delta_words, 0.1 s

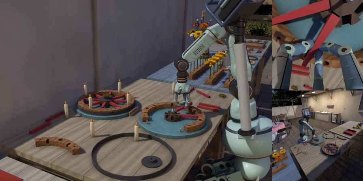R 286 676 1611, 11 99 -2, -62 8 78, 10, tips 0 -17 147, 7 8 144, -9 8 144. Base. Camera 753, 0 34 94, 100 -1 0

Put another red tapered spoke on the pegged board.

R down 5 away 1 cw 1 close 10t500510496i498492498m502494498 B500500500
